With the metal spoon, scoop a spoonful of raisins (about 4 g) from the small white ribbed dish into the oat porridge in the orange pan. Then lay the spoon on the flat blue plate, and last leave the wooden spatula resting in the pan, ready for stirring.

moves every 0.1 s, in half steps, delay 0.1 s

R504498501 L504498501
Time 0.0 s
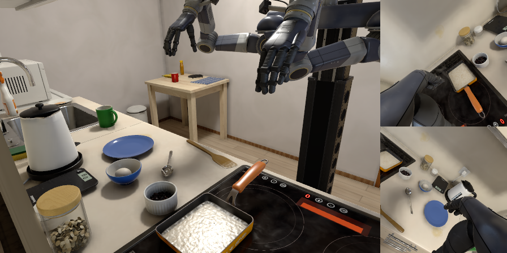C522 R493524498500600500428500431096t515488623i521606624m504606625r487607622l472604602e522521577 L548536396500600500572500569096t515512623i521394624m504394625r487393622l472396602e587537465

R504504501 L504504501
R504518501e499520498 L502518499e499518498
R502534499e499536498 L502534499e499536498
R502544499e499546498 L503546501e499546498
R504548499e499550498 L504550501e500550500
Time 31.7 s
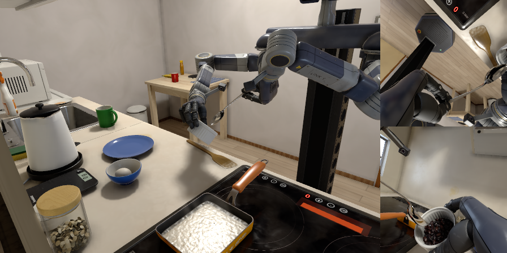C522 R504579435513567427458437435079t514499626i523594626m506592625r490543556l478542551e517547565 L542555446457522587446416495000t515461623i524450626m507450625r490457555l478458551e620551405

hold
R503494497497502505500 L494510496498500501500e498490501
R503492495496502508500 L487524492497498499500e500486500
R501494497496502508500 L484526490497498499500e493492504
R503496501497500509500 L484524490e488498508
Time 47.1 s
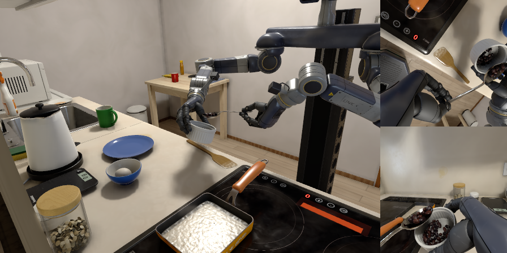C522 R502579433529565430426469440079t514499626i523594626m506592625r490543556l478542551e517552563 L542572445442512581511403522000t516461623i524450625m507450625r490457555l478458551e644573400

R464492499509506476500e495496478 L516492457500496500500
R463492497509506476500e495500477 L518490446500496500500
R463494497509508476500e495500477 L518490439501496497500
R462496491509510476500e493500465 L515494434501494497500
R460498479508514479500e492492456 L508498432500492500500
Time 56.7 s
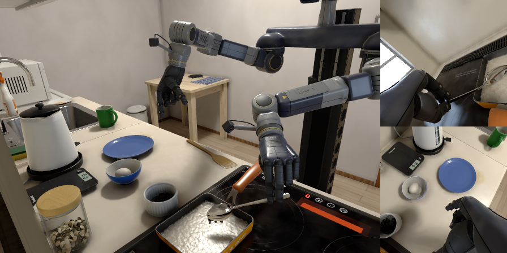C522 R483562438521580444431553550072t515488623i516606624m507543575r490540566l478539560e520520525 L541592362503590455513544589000t515461623i524450625m507450625r490457555l478458551e621539405

hold
hold
hold
hold
hold
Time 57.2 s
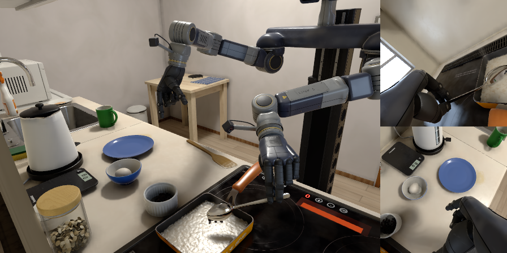C522 R483562438521580444431553550072t515488623i516606624m507543575r490540566l478539560e520520525 L541592362503590455513544589000t515461623i524450625m507450625r490457555l478458551e621539405

hold
hold
hold
hold
hold
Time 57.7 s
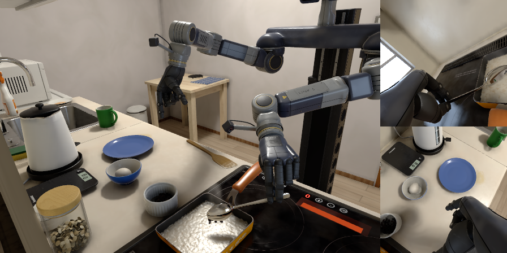C522 R483562438521580444431553550072t515488623i516606624m507543575r490540566l478539560e520520525 L541592362503590455513544589000t515461623i524450625m507450625r490457555l478458551e621539405

hold
hold
hold
hold
hold
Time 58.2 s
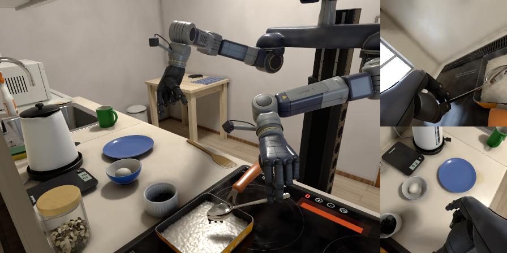C522 R483562438521580444431553550072t515488623i516606624m507543575r490540566l478539560e520520525 L541592362503590455513544589000t515461623i524450625m507450625r490457555l478458551e621539405

hold
hold
hold
hold
hold
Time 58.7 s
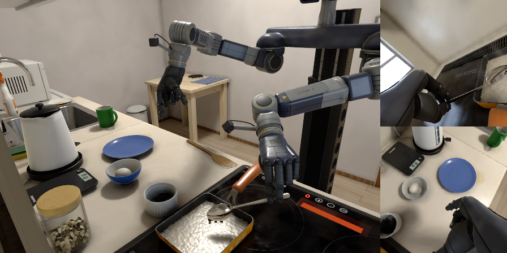C522 R483562438521580444431553550072t515488623i516606624m507543575r490540566l478539560e520520525 L541592362503590455513544589000t515461623i524450625m507450625r490457555l478458551e621539405

hold
hold
hold
hold
hold
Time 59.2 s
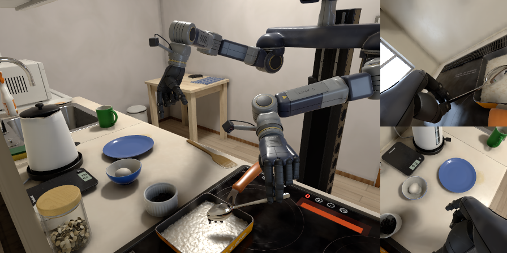C522 R483562438521580444431553550072t515488623i516606624m507543575r490540566l478539560e520520525 L541592362503590455513544589000t515461623i524450625m507450625r490457555l478458551e621539405

hold
hold
hold
hold
hold
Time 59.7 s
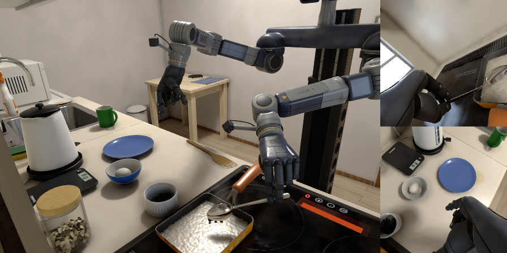C522 R483562438521580444431553550072t515488623i516606624m507543575r490540566l478539560e520520525 L541592362503590455513544589000t515461623i524450625m507450625r490457555l478458551e621539405

hold
hold
hold
hold
hold
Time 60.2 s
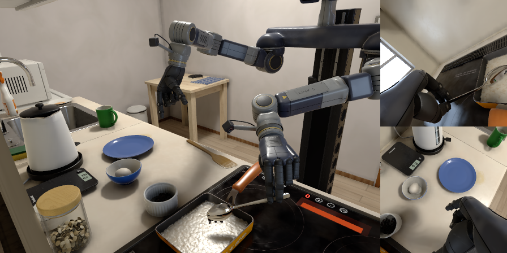C522 R483562438521580444431553550072t515488623i516606624m507543575r490540566l478539560e520520525 L541592362503590455513544589000t515461623i524450625m507450625r490457555l478458551e621539405

hold
hold
hold
Rt499508502i499492502 L501488504506498504500
Rt499515501i499483500 L501474508514496510500e506484498
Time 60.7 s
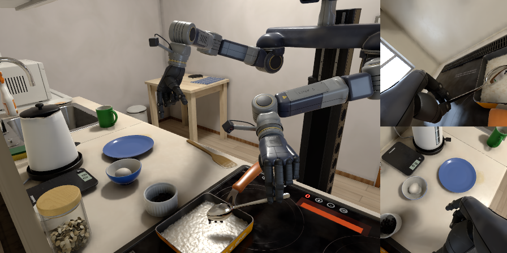C522 R483562438521580444431553550072t515488623i516606624m507543575r490540566l478539560e520520525 L541592362503590455513544589000t515461623i524450625m507450625r490457555l478458551e621539405

Rt500515499i500484497 L498454513525490519500e510476497
Rt500511495i500488491 L495438518534486527500e513476496
Rt500509490i501488484 L493434525539484529500
Rt501511485i501489487 L488440535541482531500
Rt501511487i501490492 L481458552541484531500
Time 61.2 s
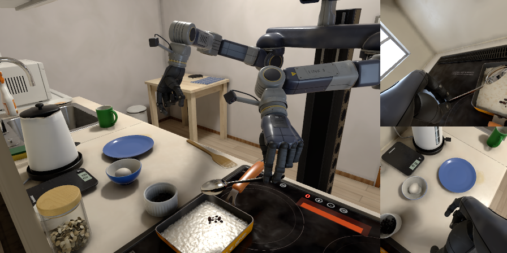C522 R483562438521580444431553550043t515506621i515584618m507543575r490540566l478539560e520520525 L539581366490596475500525597000t515461623i524450625m507450625r490457555l478458551e624533404

Rt501512492i501491498 L474480569539484529500
Rt501510497i501495500 L469496579536484528500e489508506
Rt500504499i500496500 L466504584534486527500
L467506586534488527500
Rt500499500i500499500 L469508586536488526500
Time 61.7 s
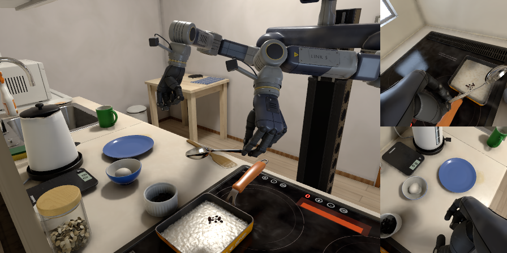C522 R483562438521580444431553550018t517523607i517570608m507543575r490540566l478539560e520520525 L531574384464593508483485597000t516461623i524450625m507450625r490457555l478458551e623534404

R503498501t501502500 L469508586533486525500
Rt501502499i501496498m500500499l501500499 L469508586533486525500e489530506
R506502498t500502500i500500499l501500500 L467510586533488525500e491530505
R508506491i500501500 L466512584533488525500e491534505
R512514484 L464518577531488526500
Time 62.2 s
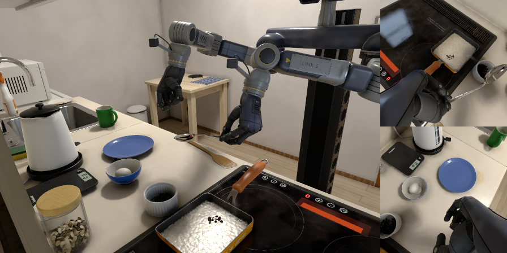C522 R483562437521580444431553550015t517525606i518566606m507543574r490540566l479539559e520521525 L519576412439573531479447582000t516461623i524450625m507450625r490457555l478458551e620543405

R515522476 L463526567531488524500
R518526471 L460528557528488521500
R519528469 L462532546524490517500
R520526470 L473524534517494513500
R517522474 L485514519509496510500
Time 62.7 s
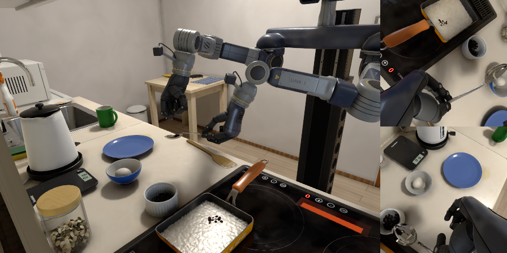C522 R486569430521580444431553550015t517526606i517568607m507543574r490540566l479539560e521524519 L507583430422548540484423562000t516461623i524450625m507450625r490457555l478458551e616555409

R513516481 L495506510
R510508491 L501500504
R507504496 L503498501
hold
R503498501499502498500
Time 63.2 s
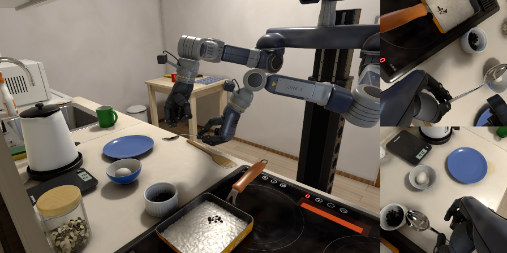C522 R489573426521580444431553550015t517526606i517568607m507543574r490540566l479539560e522527515 L505585432420543540486420558000t516461623i524450625m507450625r490457555l478458551e615558410

L503498501501500502500
Le500496500
L504498499500500500500
hold
hold
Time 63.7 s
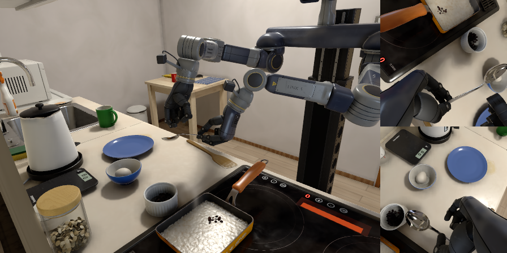C522 R489573426521580444432554551015t517526606i517568607m507543574r490540566l479539560e522526515 L505584432419543541486420558000t516461623i524450625m507450625r490457555l478458551e616557410

hold
R504504499501500502500
R505510496
R508518491501502504500
R508522487
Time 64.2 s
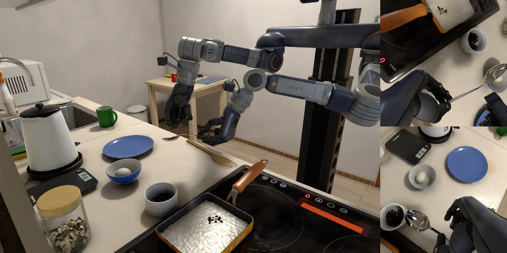C522 R489574425520580444432553551015t517526606i517568607m507543574r490540566l479539560e522527515 L505585432419543541486420558000t516461623i524450625m507450625r490457555l478458551e616557410

R510522486501502504500
R509520489
R506512492
R503506495
R504502499
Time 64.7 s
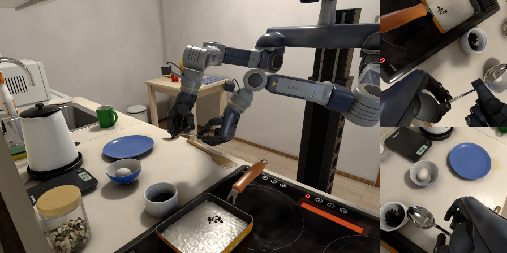C522 R490580422518581444432551552015t517526606i517568607m507543574r490540566l479539560e522529512 L505585432419543541486420558000t516461623i524450625m507450625r490457555l478458551e616557410

hold
hold
hold
hold
Rt500504500i500496501
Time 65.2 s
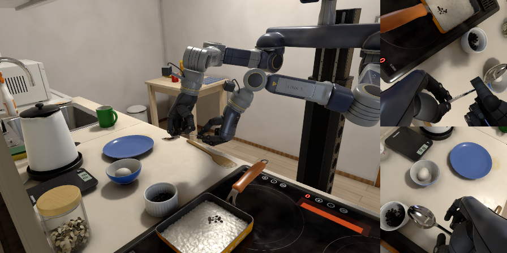C522 R490580421518581444432551552015t517526606i517568607m507543574r490540566l479539560e523530511 L505585432419543541486420558000t516461623i524450625m507450625r490457555l478458551e616557410

Rt501505500
Ri501495500
Ri501495500
Rt500501500i501495500m500500501
Rt500502500i501495500
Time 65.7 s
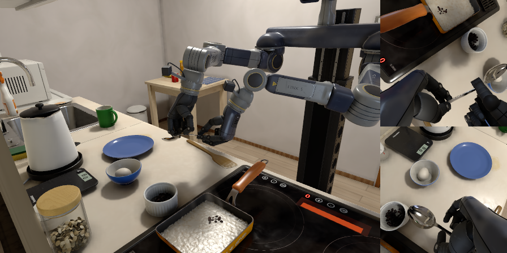C522 R490580421518581444432551552008t518530607i518564608m507543574r490540566l479539560e523530511 L505585432419543541486420558000t516461623i524450625m507450625r490457555l478458551e616557410

Rt500503500i500495500
Rt500503500i500495500
Rt500503500i500495500
Rt500503500i501495500
Rt500503500i501496500
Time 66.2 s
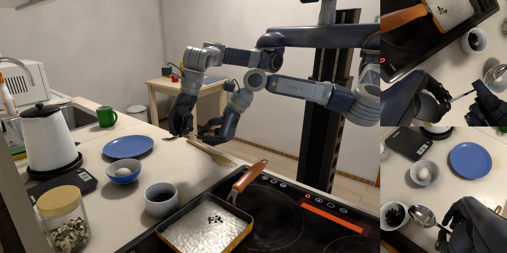C522 R490580421518581444432551552000t518534607i519555608m507543575r490540566l479539560e523530511 L505585432419543541486420558000t516461623i524450625m507450625r490457555l478458551e616557410

Rt500499499i500499499
Rt500503497i500496497m500500499r500500499l500500499
Rt501508495i501492494m500500497r500500497l500500497
Rt501512494i502490493
Rt501508496i501493496m500500497r500500497l501500497
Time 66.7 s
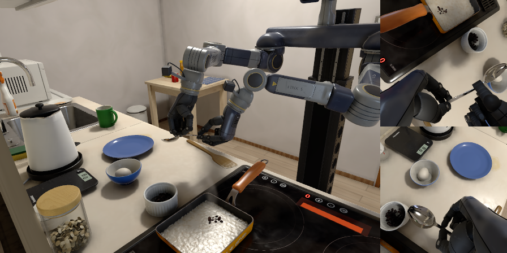C522 R490580421518581444432551552000t518536605i519551607m507543573r490540565l479539558e523530511 L505585432419543541486420558000t516461623i525450625m507450625r490457555l478458551e616557410

Rt501506497i501494497m500500497r500500497l501501497
Rt500503499i500497499m500500497
Rr500501499l500501499
hold
R503496503
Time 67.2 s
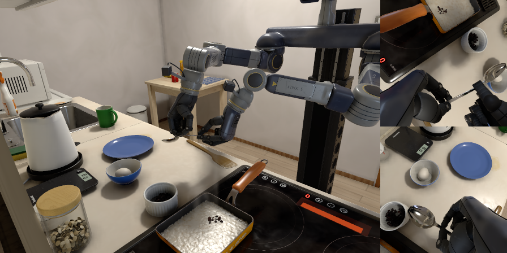C522 R490580421518581444432551552000t518536606i519551608m507543569r490540561l479540555e523530511 L505585432419543541486420558000t516461623i525450626m507450625r490457555l478458551e616557410

R501494504
hold
Rm499500501r500500501l500500501
L503500501
hold
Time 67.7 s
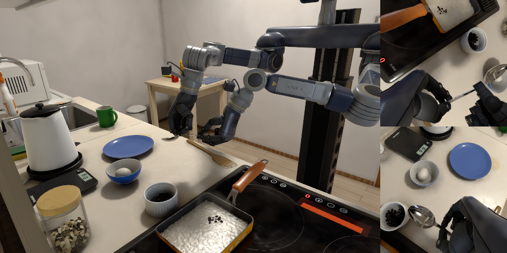C522 R490580422518581444432551552000t517536606i519551608m507543569r490541561l479540555e522530512 L505585432419543541486420558000t516461623i525450625m507450625r490457555l478458551e616557410

hold
R501496504
R502494506e503492495
hold
hold
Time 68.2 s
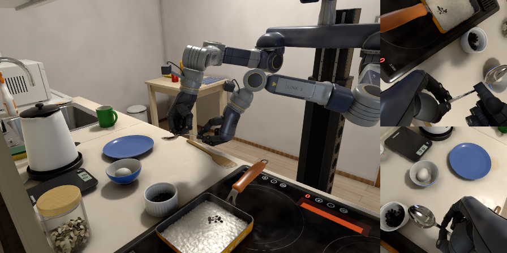C522 R490580422518581444432551552000t517536606i519551608m506543569r490541562l478540556e523529512 L505585432419543541486420558000t516461623i524450625m507450625r490457555l478458551e616558410

R503496501
hold
Lt503471486i495515493m498516490
Lt501489496i498505498m499506497
Lt500501500i501499500m500499500
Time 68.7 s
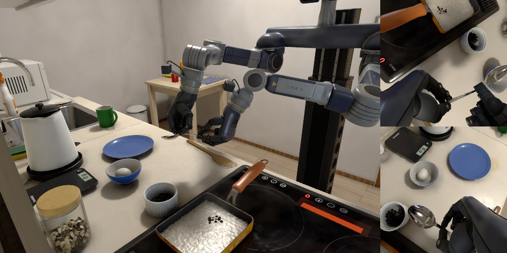C522 R490579422518581444432551552000t517536606i519551608m506543569r490541562l478540556e523528512 L505585432419543541486420558000t515461623i523450625m506450625r490457555l478458551e616558410

Lt500502500i502498500m500498500
Lt500502500i501497500m500497500
Lt500503500i501496500m500496500
Lt500511500i501485500m500487500r500502504l501502503
Lt500517500i500483500m500484500r500501503l501503504
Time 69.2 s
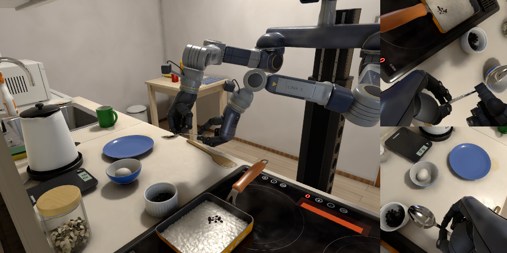C522 R490579422517581444432551552000t517536606i519551608m506543569r490541562l478540556e523528512 L505585432419543541486420558004t516465624i524446625m506446625r490457555l478458551e616558410

Lt499516500i499487500r500502507l500501504
Rt501505498i501496498 Lt499506500r500501504l500501502
Lt500499500l500500502
Rt501506497i501495498m500501499 Lt500495500r500500502
Rr500500499l500500499 Ll500500502
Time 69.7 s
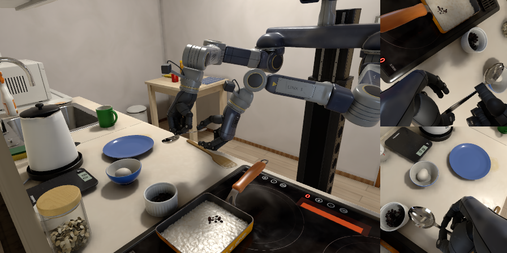C522 R490579422518581444432551552000t517536606i519551607m506543569r490541562l478540556e523528512 L505585432419543541486420558036t515482624i524430626m506430625r490460562l478460555e616558410

Rt501507496i501495497 Lr500500502
Lr500500502l500500502
Rt502509495i501494496m500500498r500501499l501500499 Lr500500502
hold
Rt501510494i500493496r500501498 L503498501l501500501
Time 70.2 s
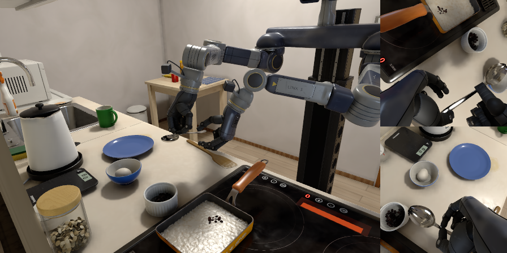C522 R490579422518581444432551552000t518536607i521550607m506544568r490541560l478540555e523528512 L505585432419543541486420558032t515477624i524430626m506430625r490460565l478460558e616558410

L501494504l501501501
Rt502511493i500492495m500500499l500501499 L502490506
Rt502511494i500490494m500500498r499501498
hold
Rt503512494i503489492m500501498l500500499
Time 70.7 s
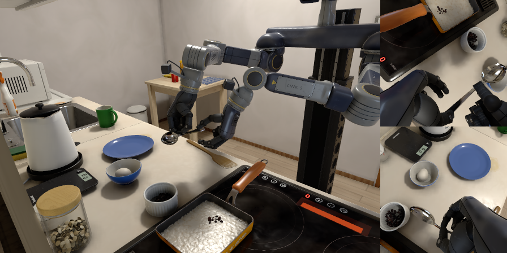C522 R490579422518581444432551552000t517538606i519551608m506544566r490542558l479541553e523528512 L505584433419543541486420558032t515477624i524430626m506430625r490460566l479461559e615557410

hold
Rt503513493i503488491r500500499l500500498
hold
L504496501
L506494498
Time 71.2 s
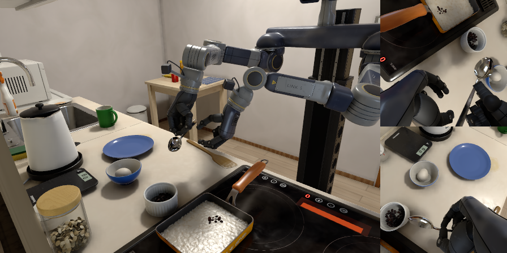C522 R490579422518581444432551552000t517538606i519551609m506545564r490542557l478541551e523528512 L505584433419543541486420558032t515477624i524430626m506430625r490460566l479461559e615557410

L510494497
Rt503510495i503489492m500500499r500501499l500501500 L511492496
Rt501508496i502493495 L515492493
Rt501510495i502492494 L522488491
Rt501511494i502490492 L522488491
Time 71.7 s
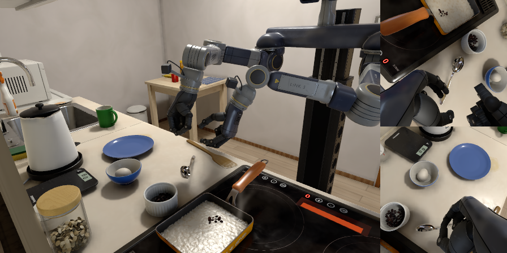C522 R490579422518581444432551552000t518540605i519549608m506545563r490543556l478542551e523528512 L507582432419543541486420558032t515477624i524430626m506430625r490460566l479461559e617557408

L513492496
hold
hold
Rt501508496i501493495m500501498r500501498l500500499
Rt501505497i501496496r500500499 L508496498
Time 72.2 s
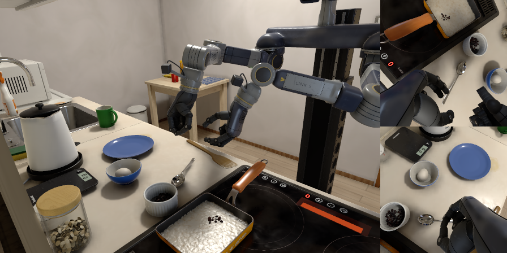C522 R490579422518581444432551552000t518540605i520549607m506545563r490543556l478542551e523528512 L510581430419543541486420558032t515477624i524430626m506430625r490460566l479461559e619557407

Rt500497499i499505498m500499503r500498502l501499501 L517492493
R503500501503498501500t500488502i498515501m500499508r500497507l502497505 L532484488
R503504501506496504500t499485502i496519501m500498511r500498509l501498506 L551472477498502501500
R502512499511492507500t499487501m500500506r500499505l500499505 L567466472493508498500
R501522497520486510500t500494500i499506500m500499505r500500502 L577462471486516496500e553482470
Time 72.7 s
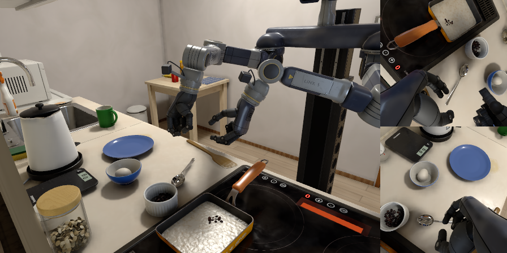C522 R490580422517582446430549552008t517530606i518563608m506544569r490541561l479540554e523528511 L516577427420543541487420559032t515477624i524430626m506430625r490460566l479461559e625557403

R499528498526482515500t500498500m500500503r500500502l500500502 L579462472481524493500e556476471
R499530498528480516500 L577464473479528492500e558472473
R497534499529478518500r500500502l501500502 L575466478477528493500
R497534499529478518500t500501500i500499500 L573466479477528493500
R499532498528478516500 L562470482481524493500
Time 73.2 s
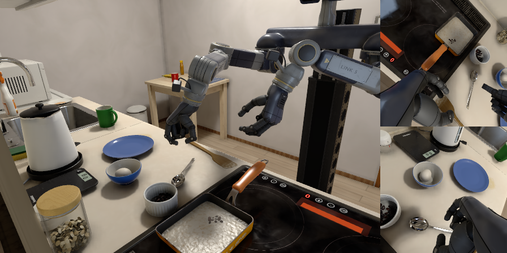C522 R489587422514593467418530549017t517524606i517569608m506544574r490541565l478540558e529532500 L536569420430554547495431572032t515477624i524430626m506430625r490460566l479461559e641551396

R500536500528478516500 L542480488486516496500
R500542500526480517500 L523490495492508496500
R500552500523484514500 L510494499497504499500
R498558501516490510500 L503498501
R501558502e517532482
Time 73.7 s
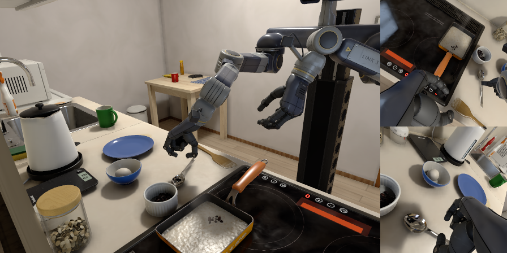C522 R488599422503600495407505535016t517525606i517568608m506544574r490541566l479540559e536539490 L548564416441563550505441581032t515477624i524430626m506430625r490460566l479461559e648548394

R501550504
R501538504
R503532503
R503524503
R501518504
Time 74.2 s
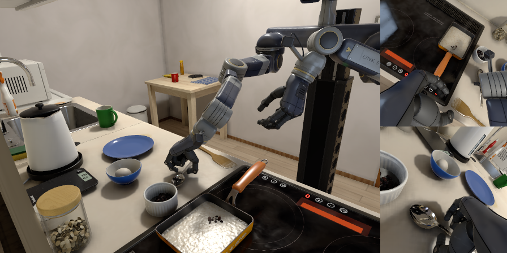C522 R488613422500600500405500533016t517525606i517568608m506544574r490541566l479540559e539546487 L548564416441563550505441581032t515477624i524430626m506430625r490460566l479461559e648548394

R501512504
R503510503
hold
hold
Rt500500501i499501502
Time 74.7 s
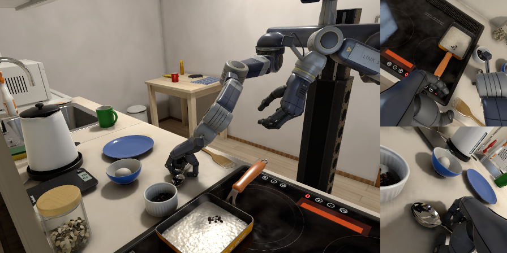C522 R488615422499600500406500533015t517525606i517568607m506544574r490541566l479540559e539548487 L548564416441563550505441581032t515477624i524430626m506430625r490460566l479461559e648548394

hold
Ri499502502 L497500503
hold
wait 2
R504492505
R504478505i499502502
